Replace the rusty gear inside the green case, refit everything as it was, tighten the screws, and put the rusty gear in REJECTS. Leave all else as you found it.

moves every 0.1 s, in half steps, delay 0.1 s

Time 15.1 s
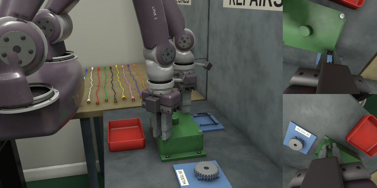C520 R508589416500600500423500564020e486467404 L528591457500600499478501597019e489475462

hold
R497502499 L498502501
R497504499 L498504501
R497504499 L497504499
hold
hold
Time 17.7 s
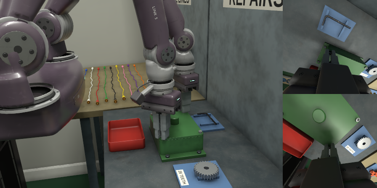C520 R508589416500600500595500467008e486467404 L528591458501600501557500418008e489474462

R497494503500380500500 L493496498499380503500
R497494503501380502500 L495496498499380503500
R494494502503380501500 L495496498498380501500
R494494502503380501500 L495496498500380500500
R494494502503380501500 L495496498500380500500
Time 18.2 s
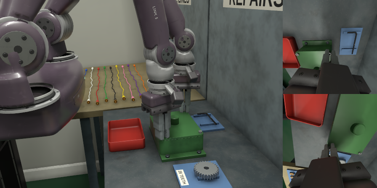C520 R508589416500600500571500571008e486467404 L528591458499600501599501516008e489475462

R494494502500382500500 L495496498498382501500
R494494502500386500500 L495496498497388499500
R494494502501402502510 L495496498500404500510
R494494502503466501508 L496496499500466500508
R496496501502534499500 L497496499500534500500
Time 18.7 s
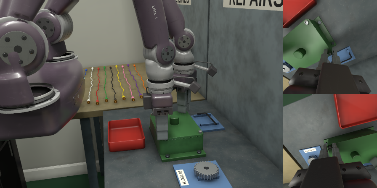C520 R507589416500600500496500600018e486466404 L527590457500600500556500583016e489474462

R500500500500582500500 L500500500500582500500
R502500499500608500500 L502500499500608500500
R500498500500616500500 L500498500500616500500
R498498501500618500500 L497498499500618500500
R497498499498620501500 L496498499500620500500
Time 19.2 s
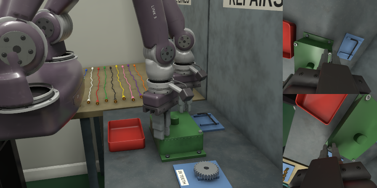C520 R508589417500600501579500561016e486466404 L528591457499600500600501503016e489475462

R497498499498618501500 L498498501500618500500
R498500501499618498500 L500498500500618500500
R498500501499620498500 L498498501500620500500
R497498499500620500500 L498498501500620500500
R497498499500618500500 L498498501499618498500
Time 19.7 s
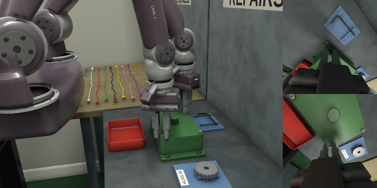C520 R508589416500600500590500456016e486466404 L528591458500600501546501411016e489475462

R497498499500618500500 L497498499499618498500
R498498501500618500500 L497498499500620500500
R498498501498618501500 L497498499502618499500
R497500499498620501500 L500500500502618499500
R497500499499620498500 L498500501500620500500
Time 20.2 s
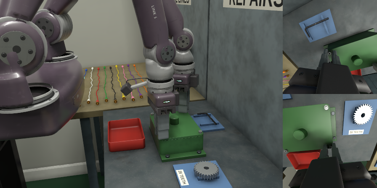C520 R508589416500600500500500400016e486467404 L528591457501600500441501419016e489475462

R497498499499620498500 L497498499500620500500
R498498501500618500500 L497498499500618500500
R498498501500620500500 L497498499502620499500
R497498499499620498500 L498498501499620498500
R499498498499618498500 L498498501499618498500
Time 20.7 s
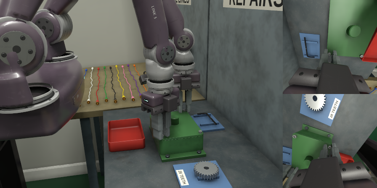C520 R508589416500600500410500456016e486467404 L528591457500600499402500518016e489475462

R498498501500620500500 L498498501500620500500
R498498501500618500500 L499498498502618499500
R500500500499612498500 L499498498499614498500
R497500499497596499484 L497498499499596498484
R498498501500534500500 L498498501500532500500
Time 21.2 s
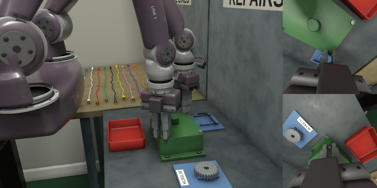C520 R508589416500600500417500555015e486467404 L528591457500600499466501594009e489475462

R498498501500468500500 L498498501500468500500
R496498501500418500500 L498498501500418500500
R496498501501390502500 L498498501500392500500
R496498501501380502500 L498498501500382500500
R496498501503378501500 L498498501500380500500
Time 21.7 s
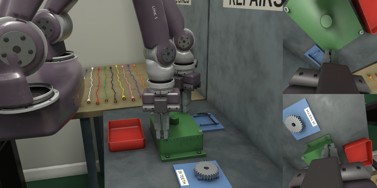C520 R508589416500600499401500487008e486467404 L528591457500600499412500548008e489475462

R496498501503380501500 L496498501500382500500
R496498501500380500500 L496498501500380500500
R496498501500382500500 L496498501500382500500
R496498501501380502500 L496498501498382501500
R496498501501380502500 L494498502498380501500
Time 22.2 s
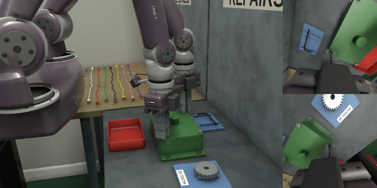C520 R508589416500600500468500405008e486467404 L528591457501600500418501443008e488475462

R496498501500380500500 L494498502499378503500
R496498501500380500500 L494498500499380503500
R496498501500380500500 L494498500499380503500
R496498501501380502500 L494498500499380503500
R496498501501380502500 L494498500499382503500
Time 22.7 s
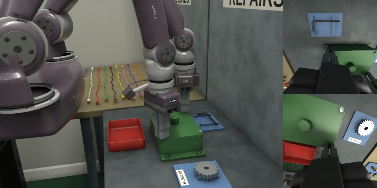C520 R508589416500600500571500430008e486467404 L528591458501600501516500401008e488475462

R496498501500380500500 L493498498500382500500
R496498501502382499500 L493498498500382500500
R496498501503382501500 L493498498498382501500
R496498501501382502500 L493498498496380501500
R496498501500382500500 L495498498498380501500
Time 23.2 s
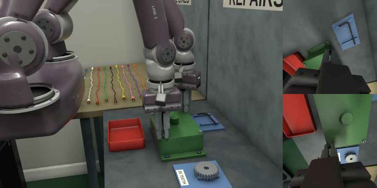C520 R508589416500600500594500534008e486466404 L528591458500600501596500471008e488475462

R496498501502382499500 L495498498498382501500
R496498501503382501500 L495498498498382501500
R496498501501382502500 L495498498498382501500
R496498501500386500500 L497498497498386501500
R496498501502400499500 L497498497498400501500
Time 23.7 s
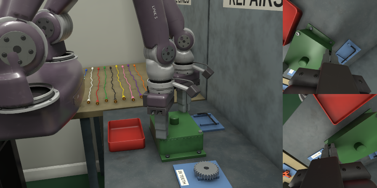C520 R508589416500600500513500599008e486467404 L528591458500600500569500572008e488475462

R496498501503438501500 L497498497500438500500
hold
hold
R496498501500500500500 L497498497498500501500
hold
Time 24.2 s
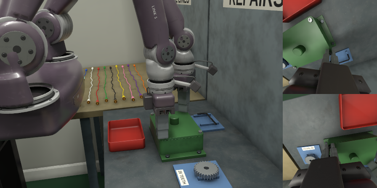C520 R508589416500600500485500599008e486466404 L528591458500600500547500588008e488475462

hold
R496498501500528500510 L497498499500528500510
R496498501500558500508 L497498499500560500508
R496498501500588500500 L497498499500588500500
R498498501500610500500 L498500501500608500500
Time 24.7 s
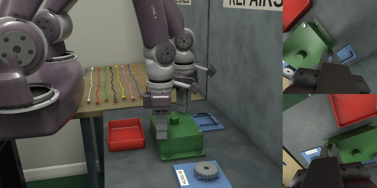C520 R507589416500600500524500597016e486466404 L527590458500600500577500564016e488475462

R499498498499618498500 L500500500500618500500
R499498498499618498500 L500498500500620500500
R498500501500618500500 L498498501500618500500
R498500501500620500500 L498498501500620500500
R497498499500618500500 L497498499500620500500
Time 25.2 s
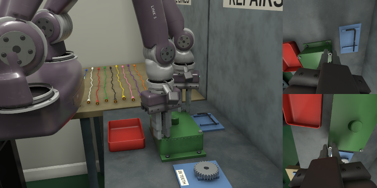C520 R508589416500600500598500521016e486467404 L528591458500600501591500459016e488475462

R497498499500618500500 L497498499500618500500
R498498501498620501500 L498498501500618500500
R498498501498618501500 L498498501500618500500
R498498501499618498500 L500498500500620500500
R497500499499620498500 L499500498500620500500
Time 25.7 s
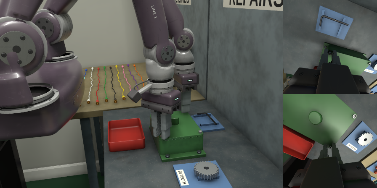C520 R508589416500600500563500422016e486466404 L528591458500600500504500400016e488475462

R497500499500620500500 L497500499500620500500
R499498498500618500500 L497498499501618497500
R500498500500620500500 L498498501501618497500
R498498501499620498500 L498498501500618500500
R498498501499618498500 L497498499500620500500
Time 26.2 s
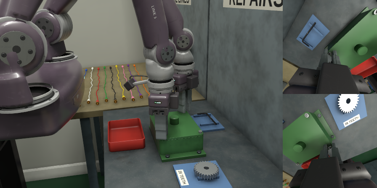C520 R508589416500600500457500410016e486467404 L528591458500600500412500453016e488475463

R498498501500618500500 L497498499500620500500
R497500499500620500500 L497498499502620499500
R497500499500620500500 L498498501501620497500
R497498499499618498500 L498498501499618498500
R498498501499616498500 L498500501500616500500
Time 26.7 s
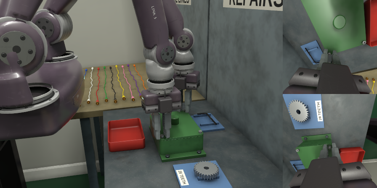C520 R508589416500600500400500499016e486467404 L528591458500600499419501559016e488475463

R498498501500614500500 L499500498500614500500
R498500501500598500484 L499498498500598500484
R499500498500534500500 L498498501500534500500
R496498499500466500500 L498498501500466500500
R496498499500418500500 L498498501500418500500
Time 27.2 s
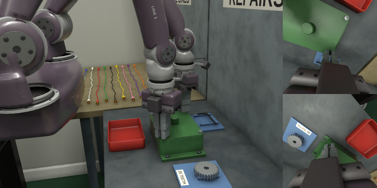C520 R508589416500600500412500548009e486467404 L528591457499600499457500591008e488475463

R496498499500390500500 L498498501500390500500
R496498499500380500500 L498498501500382500500
R496498499499380503500 L498498501500380500500
R496498499499380503500 L496498501500380500500
R496498499501382502500 L496498501500382500500
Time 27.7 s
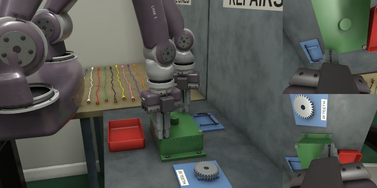C520 R508589416500600500417500445009e485467404 L528591457501600499400501505008e488475463

R496498499501382502500 L496498501501382502500
R497498499500380500500 L496498501501380502500
R497498499500382500500 L496498501500382500500
R498498501500382500500 L496498501500382500500
R498498501501380502500 L496498501499380503500
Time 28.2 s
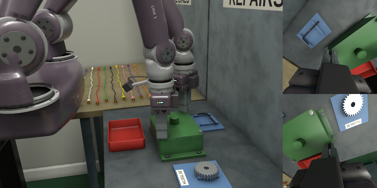C520 R508589416500600500512500401009e485467404 L528591457501600501451501413008e488475462

R498498501501380502500 L496498501499380503500
R498498501500382500500 L496498501498382501500
R496498501502382499500 L496498499500382500500
R496498501502380499500 L496498499500380500500
R496498501500382500500 L496498499498382501500
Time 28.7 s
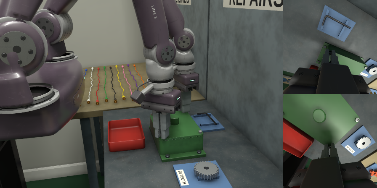C520 R508589416500600500595500468009e486466404 L528591458500600501557501418008e488475462

R496498501500382500500 L496498499498382501500
R496498501501380502500 L496498499500380500500
R496498501501380502500 L496498499500380500500
R496498501503382501500 L496498499498382501500
R496498501503380501500 L496498499498380501500
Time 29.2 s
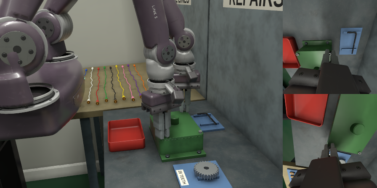C520 R508589416500600500571500571009e486466404 L528591458500600500599500515008e488475462

R496498501500382500500 L496498499500382500500
R496498501500388500500 L496498499500388500500
R496498501501404502510 L496498499500404500510
R496498501503464501507 L497498499500464500508
R496500501502534499500 L498498501500534500500
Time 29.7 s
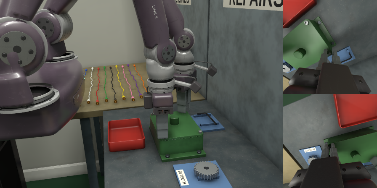C520 R508589416500600500495500600008e486466404 L528591457500600500556500583017e488475462

R496500499500584500500 L498498501500582500500
R496500501498610501500 L498498501500608500500
R496500501498618501500 L498498501500618500500
R498498501499620498500 L498498501500620500500
R497498499499620498500 L499498498500620500500
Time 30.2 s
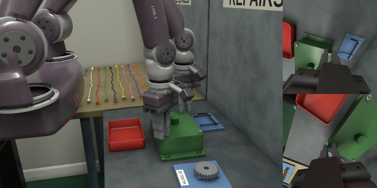C520 R508589416500600500578500562015e486467404 L528591458499600500600501503016e488475462

R497498499500620500500 L499498498500618500500
R498498501500620500500 L498498501500620500500
R498498501500620500500 L498498501500620500500
R498498501499620498500 L498500501499618498500
R497500499497618499500 L497500499499618498500
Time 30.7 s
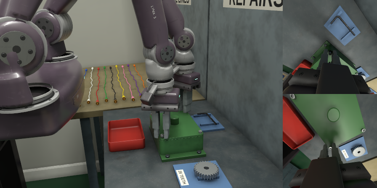C520 R508589416500600500590500456015e485466404 L528591458500600500546500411016e488475462

R497500499500618500500 L497498499500618500500
R497498499500618500500 L500498500502618499500
R499498498500620500500 L500498500502620499500
R500498500500620500500 L497498499500620500500
R498498501499620498500 L497498499500620500500
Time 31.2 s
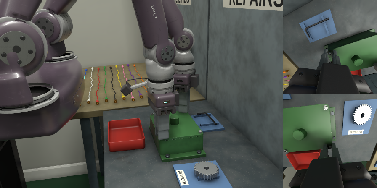C520 R508589416500600500500500400015e486467404 L528591457500600500440500420016e488475462

R498500501499618498500 L498498501500618500500
R497500499500618500500 L498498501500618500500
R497498499500618500500 L497500499499618498500
R497498499500618500500 L497500499501620497500
R498498501499618498500 L498498501502618499500
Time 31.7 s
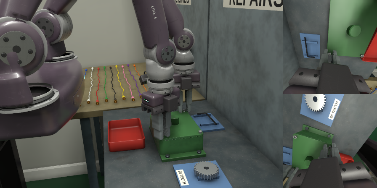C520 R508589416500600500410500456015e485467404 L528591458500600499402500519016e488475463

R498498501499618498500 L498498501500618500500
R498500501500618500500 L497498499500618500500
R497500499500612500500 L497498499499612498500
R497498499499600498500 L497498499499600498500
R497498499499562498500 L498498501500562500500
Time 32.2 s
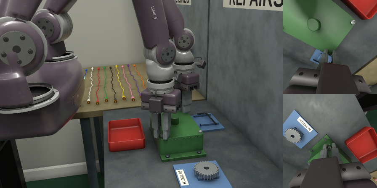C520 R508589416500600500417500556015e485467404 L528591457500600499467501594016e488475463

R498498501500522500500
hold
hold
R497498499500472500484 L497500499500472500484
R497498499500442500500 L497498499500442500500
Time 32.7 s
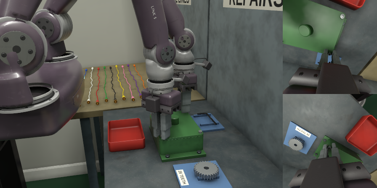C520 R508589416500600500418500558009e485467404 L528591458499600499468500595011e488476463

R496498499500414500500 L498498501500414500500
R496498499500392500500 L498498501500394500500
R496498499501382502500 L498498501500384500500
R496498499501380502500 L496498501500380500500
R496498499501382502500 L496498501500380500500
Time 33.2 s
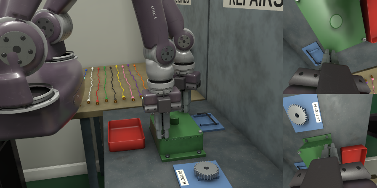C520 R508589416500600500406500465008e485467404 L528591457501600499404501528008e488475463

R496498501500382500500 L496498501501380502500
R496498501500382500500 L496498501501382502500
R496498501501380502500 L496498501500380500500
R496498501501382502500 L496498501498382501500
R496498501500382500500 L496498501498382501500
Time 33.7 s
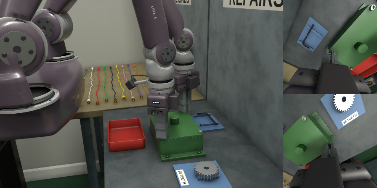C520 R508589416500600500490500400008e485467404 L528591457501600500433501426008e488475462

R496498501500380500500 L496498501499382503500
R496498501500380500500 L496498501501380502500
R496498501500380500500 L494498502500380500500
R496498501501382502500 L494498500500382500500
R496498501501380502500 L494498500498380501500
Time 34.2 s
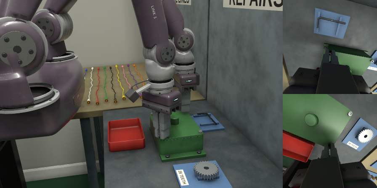C520 R508589416500600500585500447008e485467404 L528591458500600501537501407008e488475462

R496498501500380500500 L496498499498380501500
R496498501500380500500 L496498499498380501500
R496498501500380500500 L496498499500380500500
R496498501501382502500 L496498499500382500500
R496498501501382502500 L496498499498382501500
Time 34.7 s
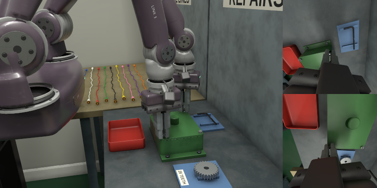C520 R508589416500600500584500554008e485467404 L528591458500600501600500494008e488475462

R496498501503382501500 L496498499498382501500
R496498501503382501500 L496498499500382500500
R496498501500386500500 L496498499500386500500
R496498501500404500510 L496498499498404501510
R496498501501466502508 L496498499500466500508
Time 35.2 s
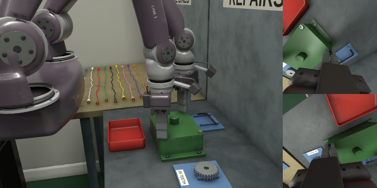C520 R508589416500600500496500600008e485467404 L528591458499600500556501583018e488475463

R496500501500534500500 L498498501500534500500
R498500501500582500500 L500498500500582500500
R500498500500608500500 L500498500500608500500
R499498498499616498500 L499498498500616500500
R497498499499618498500 L499498498499618498500
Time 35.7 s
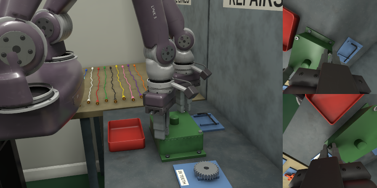C520 R508589416500600500563500578016e485467404 L528591458499600500597501525016e488476462

R498500501500620500500 L498498501499620498500
R498498501500620500500 L498498501500620500500
R497498499499620498500 L498498501502620499500
R497498499499618498500 L497500499502618499500
R498498501500618500500 L497500499500618500500
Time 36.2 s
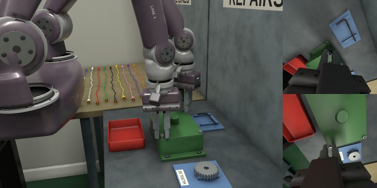C520 R508589416501600500597500478016e485467404 L528591458500600501565501424016e488475462

R500498500500620500500 L498498501500620500500
R500500500498618501500 L500498500500618500500
R498500501498620501500 L498498501500620500500
R497498499499620498500 L498498501500620500500
R497498499499618498500 L497498499500618500500
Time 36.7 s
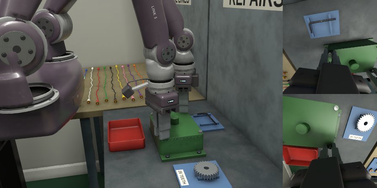C520 R508589416500600499522499402016e485467404 L528591458500600500460500408016e488475463

R497498499500618500500 L497498499499618498500
R498500501500618500500 L497498499501618497500
R498500501499620498500 L498498501502620499500
R498498501499618498500e508498504 L500498500500620500500e500502500
R498498501499620498500 L499498498500620500500
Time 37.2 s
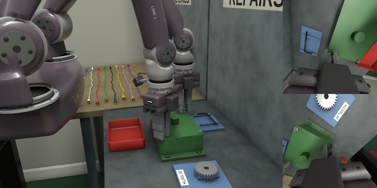C520 R508589416500600500422500438016e486467404 L528591458500600499400500496016e488476463

R497500499500618500500 L497498499499618498500
R497498499500618500500 L497500499499618498500
R497498499499618498500 L498498501502618499500
R497498499499614498500 L498498501502614499500
R498498501499596498484 L498498501499596498484
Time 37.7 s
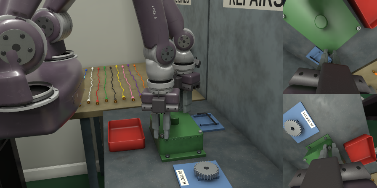C520 R508589416500600500409500541016e486467404 L528591458500600500451500587016e488476463

R498498501500534500500 L497498499499534498500
R498500501500466500500 L498498501500466500500
R496500501500418500500 L498498501500418500500
R496500501500392500500 L498498501500392500500
R496500501501382502500 L498498501500382500500
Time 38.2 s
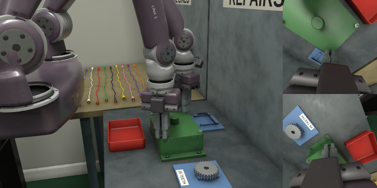C520 R508589416500600500400500510008e486467404 L528591457500600500425500566008e488476463

R496500501501378502500 L498498501498382501500
R496500501501378502500 L496498501498380501500
R496500501501380502500 L496498501500380500500
R496500501501380502500 L496498501501382502500
R496500501501380502500 L496498501499382503500
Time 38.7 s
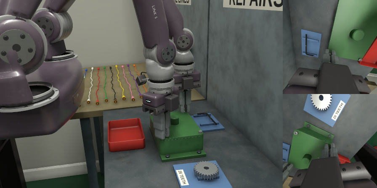C520 R508589416500600500447500415008e486466404 L528591457501600500408501462008e488475462

R496500501500378500500 L496498501498380501500
R496500501500378500500 L494498502500380500500
R496500501501380502500 L494498502501382502500
R496500501501378502500 L494498502499380503500
R496500501501380502500 L494498502498382501500
